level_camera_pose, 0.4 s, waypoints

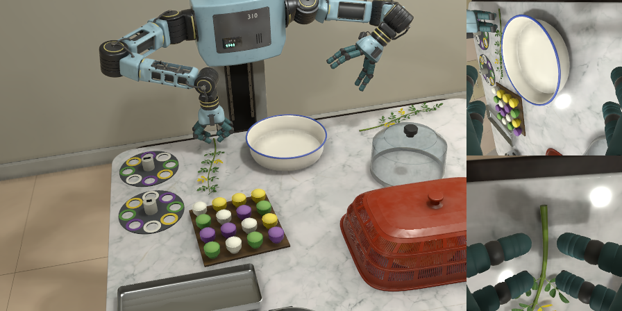R -151 1009 1553, 0 100 0, 99 0 10, 18, tips 19 -17 109, 19 17 109, -19 17 109, -19 -17 109. L 281 824 1598, -70 71 -13, 69 71 13, 112, tips 19 66 131, 19 -66 131, -19 -66 131, -19 66 131. Base. Camera 1786, -5 57 82, 100 9 0
R462752638500600500599500510018t500500500i500500500m500500500r500500500 L570706650430571487569571513112t500500500i500500500m500500500r500500500 B500500500

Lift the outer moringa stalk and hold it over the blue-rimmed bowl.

R462759638500600500600500509018
